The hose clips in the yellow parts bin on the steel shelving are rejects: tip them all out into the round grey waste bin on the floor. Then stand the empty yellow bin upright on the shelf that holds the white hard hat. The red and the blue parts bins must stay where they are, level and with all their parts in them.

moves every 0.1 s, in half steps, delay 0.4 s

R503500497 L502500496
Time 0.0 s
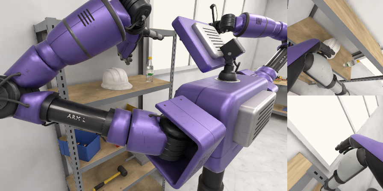C519 R586490578418539541543495590168t526482716i537682718m507683719r478684713l451681680e751490502 L500503463553529580583462459168t526519716i537318718m507317719r478316713l451319680e407537351

hold
R507496499
R511498503497502503500
R519500509497504506500
R525500515495504507500
R529502520493504507500
R536506524491506508500
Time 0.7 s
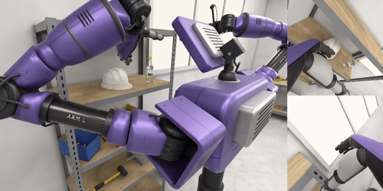C519 R586490578418539541543496590168t526481716i537682718m507683719r478684713l451681680e751490502 L500503463553529579582461459168t526519716i537318718m507317719r478316713l451319680e407538351

R538508527491508511500e493504522
R541510530489508512500e495506521
R544514533488510514500e496508525
R549520536485510513500e497512527
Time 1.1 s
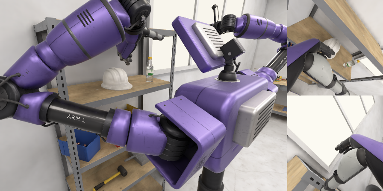C519 R591491583417536542546502589168t526481716i537682718m507683719r478684713l451681680e753494504 L500503463554529579582461458168t526519716i537318718m507317719r478316713l451319680e407538351

R552526539485512513500
R550528541484512515500
R549534542481512515500
R547542543479512516500
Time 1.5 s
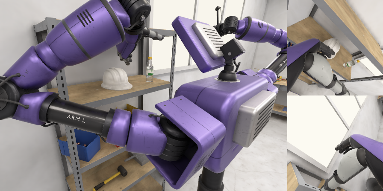C519 R599494590415532543549515586168t526481716i537682718m507683719r478684713l451681680e758503508 L500503463554529579582461458168t526519716i537318718m507317719r478316713l451319680e407538351

R546546542479512516500e494518529
R542552540478512514500e493514528
R538556539477512513500e490516533
R534562537475512514500
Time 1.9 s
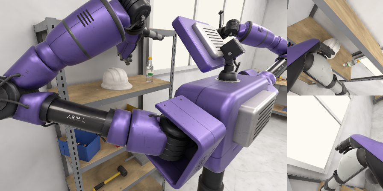C519 R609501600414527544551532580168t526481716i537682718m507683719r478684713l451681680e764516514 L500503463554529579582461458168t526519716i537318718m507317719r478316713l451319680e407538351

R528568537475512514500
R522572534474512513500
R517574528473510511500
R509576522474508510500e480514537
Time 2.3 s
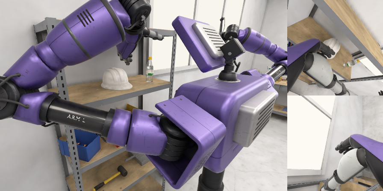C519 R616512609413523544550551570168t526481716i537682718m507683719r478684713l451681680e767531522 L500503463554529579582461458168t526519716i537318718m507317719r478316713l451319680e407538351

R499578517474506507500e473522551
R492580512476506506500e464538568
R484580509476504506500e452556584
R476578503477502505500e444574596
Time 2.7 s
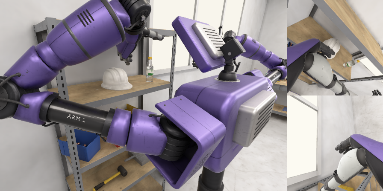C519 R618528616413522544545569556168t526481716i537682718m507683719r478684713l451681680e767544529 L500503463554529579582461458168t526519716i537318718m507317719r478316713l451319680e407538351

R468574497477498502500e434584609
R458570492477498502500e422594616
R452568489480498502500
R451566488480496502500e412608612
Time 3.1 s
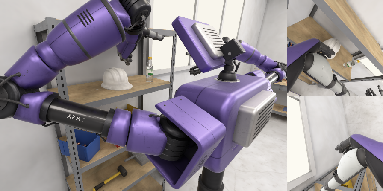C519 R613545620412523542540582540168t526481716i537682718m507683719r478684713l451681680e765550534 L500503463553529579582461459168t526519716i537318718m507317719r478316713l451319680e407538351

R451558485483494502500e416598601 Le494522505
R453554481484494501500e415588593
R449550476484496501500e418576585
R449546476484496501500e417562575
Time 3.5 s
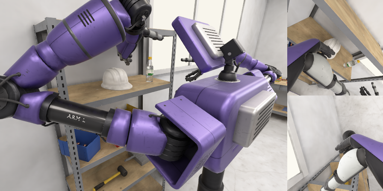C519 R603560619411527537538589526168t526481716i537682718m507683719r478684713l451681680e759558545 L500503463553529580583461459168t526519716i537318718m507317719r478316713l451319680e407537351

R452540476487496498500e423552567 L501498499
R459536475487496498500e425542560
R463528477490496498500e434538552
R466526477490494498500e437534546
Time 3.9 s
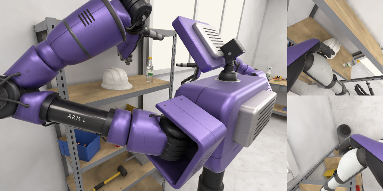C519 R592572614410531531537592516168t526481716i537682718m507683719r478684713l451681680e748570557 L500503463553529580583461459168t526519716i537318718m507317719r478316713l451319680e407537351

R467522479493496498500e438528542
R471520480493496498500e444522537
R478516482
R484512482496496498500
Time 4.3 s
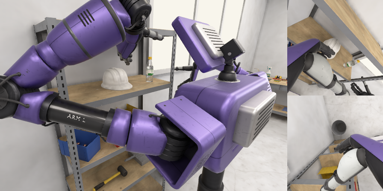C519 R582581609410535525539592509168t526481716i537682718m507683719r478684713l451681680e738576566 L501503463553529580583461459168t526519716i537318718m507317719r478316713l451319680e407537351

R488508487496498498500
R492506491
R495504494
R500500494500498500500
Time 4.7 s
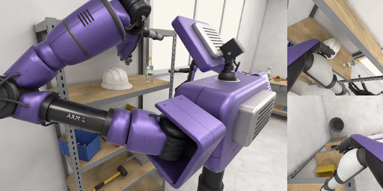C519 R576585605410538522540592506168t526481716i537682718m507683719r478684713l451681680e732578570 L500503463553529579582461459168t526519716i537318718m507317719r478316713l451319680e407537351

hold
hold
hold
hold
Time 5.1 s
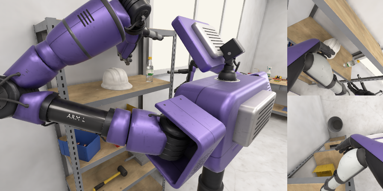C519 R574587604410539521540591504168t526481716i537682718m507683719r478684713l451681680e729579572 L500503463553529579582461459168t526519716i537318718m507317719r478316713l451319680e407537351

hold
R503496497
R504494496
hold
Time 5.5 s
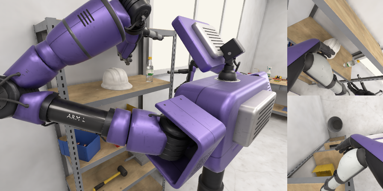C519 R574587604410539520541591505168t526481716i537682718m507683719r478684713l451681680e729579572 L500503463553529580582461459168t526519716i537318718m507317719r478316713l451319680e407537351

hold
hold
R493520528486508499500t500505501i500495501m500495500r500495500l500497502 L498496486501504499500
R483544556472516499500 L491496473504510499500
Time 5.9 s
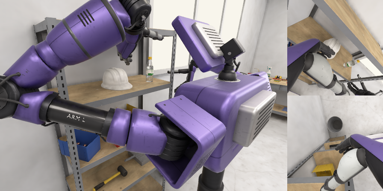C519 R574587603410539520541591504168t526481716i537682718m507683719r478684713l451681680e729579572 L500503463553529579582461459168t526519716i537318718m507317719r478316713l451319680e407537351

R472558568466518498500t500505501i500494500m500495500r500495500e424536539 L479498459506516497500
R471556564467518500500t500506500i500495500m500495500r500495500l500496502 L474498451506520497500
R478546547473518500500i500496500m500495500r500495500l500499501 L472496445506522497500
R481536533480516502500t500501500i500499500m500499500r500496500l500498501 L470494446509522498500
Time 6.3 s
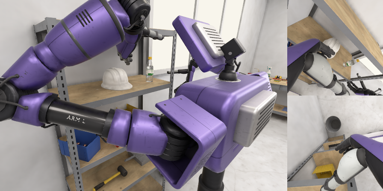C519 R573590607411541521541591496168t526485717i537679719m507680719r478681713l451679681e727580573 L501502461555528579581461457168t526519716i537318718m507317719r478316713l451319680e406538349

R482534527484516501500t500503500i500497500m500497500r500497500l500501500 L467498449507522499500e508590407
R480536526484516501500t500504501i500499500m500499500r500496500l500496502 L460504455506518500500e521568386
R478534523483514502500t500509501i500497501m500498500r500497500 L457506458504516499500e535546374
R479534519483512502500t500501500i500499500r500497500l500499501 L457508458504514499500e546530372
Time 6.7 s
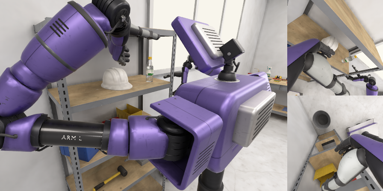C519 R567601620414547519540586469156t527492717i537672719m507674719r478675713l451676682e716586578 L495502451566523571574463444168t526519716i537318718m507317719r478316713l451319680e405554334

R479530516486512502500t500505500i500496500m500498500r500497500l501496502 L457508461504510502500e553510379
R480530513484514501500t500500499i500498499m500496500l501498501 L455514462503508503500e556496392
R477526510484514501500i500498500m500495500l500498501 L455514462503506503500e559486404
R477528510484512501500t500502500i500498500m500499500r500496500l500497501 L454518461501504501500e561478415
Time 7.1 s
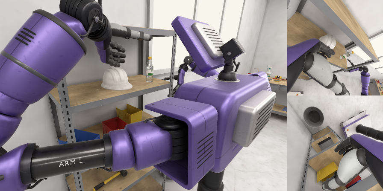C519 R562610626416550520536580452148t527497718i537670720m507673719r478671713l451672685e709589581 L487503442576520561564465432168t526519716i537318718m507317719r478316713l451319680e410567309

R476528506484512501500t499502500i500496500m500497500l500497501 L455520460501502501500
R474530504484512501500t500505500i500498500m500499500l500498501 L454522458503500503500
R472532501483512502500t500501500i500499500m500498500r500498500l500497501 L453524457
R463538501477516502500t500502500i500497500m500495500r500497500 L445528448500498503500
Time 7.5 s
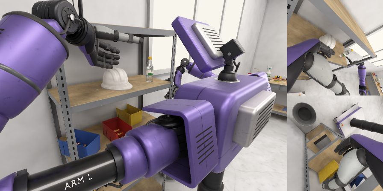C519 R557617629418553520531572438143t527498717i537667719m507668719r478668713l452669686e702593583 L478506435581519555558468425168t526519716i537318718m507317719r478316713l451319680e425565280

R455544498473518500500t500504500i500495500r500495500l500499500 L439536439
R451546493470518500500t500505500i500495500m500495500r500495500l500498501 L435542432500498503500
R450544489470518500500t500505500i500495500m500495500r500495500l500495502 L437542427500498503500
R451540488470520500500t500504500i500495500m500495500r500495500 L444542426500498503500
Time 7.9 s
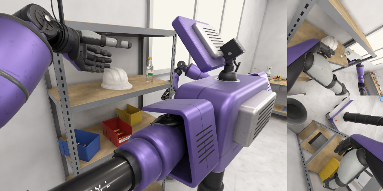C519 R551624631420556519525562426137t527502718i536664719m507667719r478664713l452664688e695597584 L468510427582518554557471423168t526519716i537318718m507317719r478316713l451319680e444558259

R451538485470520500500t500505500i500495500m500495500r500495500l500495502 L449542425497498503500
R451538485472520501500t500505500i500495500m500495500r500495500l500496501 L450542424497498503500
R451538485472518501500t500505500i500495500m500495500r500495500l500495501 L452542422497496503500
R453534486470518500500t500505500i500495500m500495500r500496500l500496500 L458538427497498503500
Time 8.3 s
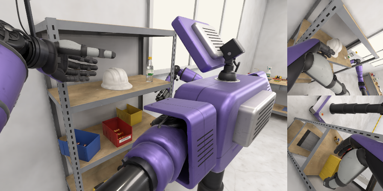C519 R540635629423562514515540410125t527507718i536657719m507659719r478657713l452660689e684603586 L453518412581516556558474423168t526519716i537318718m507317719r478316713l451319680e461558246

R453528486470520500500t500504500i500495500m500495500r500495500l500495500 L468530437497498503500
R450526486472520499500t500504500i500495500m500495500r500496500 L475522455
R448526485472518499500t500504500i500495500m500495500r500495500l500496500 L485516468497502503500
R454520488477516499500t500504500m500495500l500498500 L492510483497502503500
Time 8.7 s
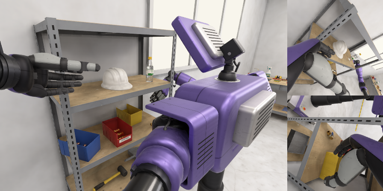C519 R529644626426566508503515401113t527513718i536650719m507653719r479651713l452654691e673609585 L442527396579515559561475425168t526519716i537317718m507317719r478316713l451319680e476562238

R465512491484514501500t500502500i500499500m500499500
R483502493494508503500t500506500i500496500m500499500
R500498497500504503500t500501500i500499500
R504496499i501500500m500498500 L503498497
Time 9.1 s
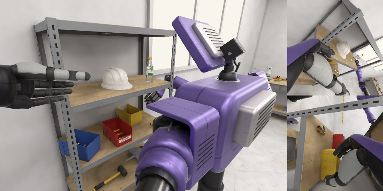C519 R518650623428570501489491401101t527518718i536644719m507647719r479645713l452648691e662614584 L437532387578515561563476426168t526519716i537317718m507317719r478316713l451319680e483564235

hold
Ri500501500
hold
L504498496
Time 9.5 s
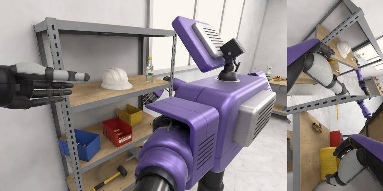C519 R514652622429570501484485402095t527522718i536642719m507645719r479644713l452648691e659616583 L437532387578517560562475426168t526519716i537317718m507317719r478316713l451319680e482564235

R503496500 L506496495
hold
hold
hold
R488500495494504500500t500501500i500499500m500498500r500499500l500499500
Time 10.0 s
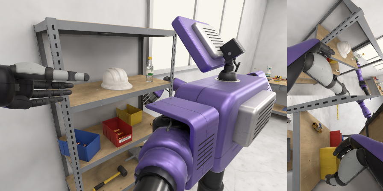C519 R514652622428570501484486402097t527521718i537643719m507644719r479644713l452648691e659616583 L437532387578517560562475426168t526519716i537317718m507317719r478316713l451319680e482564236

R471500491487508498500t500504500i500498500m500499500r500496500l500496500
R448502485482512495500t500503500i500497500m500497500r500497500l500497500
R433500482478516493500t500504500m500499500r500495500l500495500
R426496478478516493500t500511499i500494499m500496499
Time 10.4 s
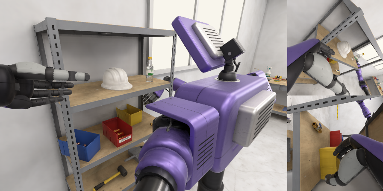C519 R514652622428570501484485402096t527521718i537643719m507644719r479644713l452648691e659616583 L437532387578517560562475426168t526519716i537317718m507317719r478316713l451319680e482564235

R423490475479516495500t500504500i500495500m500495500r500495500l500495500
R428490474485516495500t499503500i500495500r499496500
R436494471492516494500t499502501i500496501m500493501r499495500l500495500
R446504468499514496500i500496500m500495500r500495500l500495500
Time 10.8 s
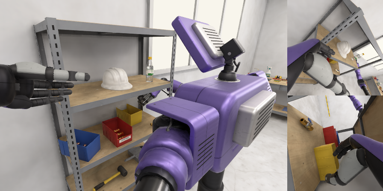C519 R502653619431573495475470408090t527525718i536640719m507641719r479639713l452642691e650617582 L437532387578517560562475426168t526519716i537317718m507317719r478316713l451319680e482564235

R459514467506512497500t500507500i500492500m500492500r500492500l500495500
R472526469509510498500t500504500i500495500r500495500l500495500
R482532474510508499500t500508500i500493500m500492500r500495500l500492500
R491536484508504500500t500504500i500495500r500495500l500495500
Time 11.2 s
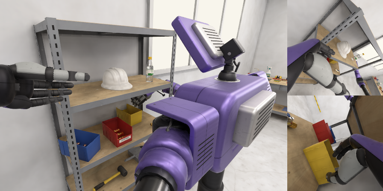C519 R486652614436576493463462415076t526531718i536633719m507634720r478634713l452637691e638616581 L437532387578517560562475426168t526519716i537317718m507317719r478316713l451319680e482564235

R498540491506504500500t500507500i500492500m500492500r500491500l500495500
R500542494504504499500i500495500r500495500l500495500
R503542494504504499500t500504500i500495500m500495500r500495500l500495500
R503532494504502499500t500505500i500495500m499495500r500496500l500495500
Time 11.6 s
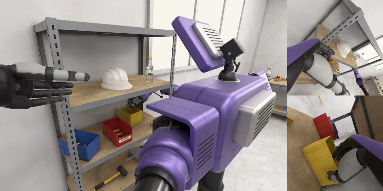C519 R480659609440580502456469416061t526538718i536625719m507625719r478626713l452628691e638618580 L437532387578517560562475426168t526519716i537317718m507317719r478316713l451319680e482564235

R502520496t500505500r500496500l500496500
R501506499t500502500i500499500m500499500
Rt500506498i500497499m500498499
Rt500502500i500499500m500499500
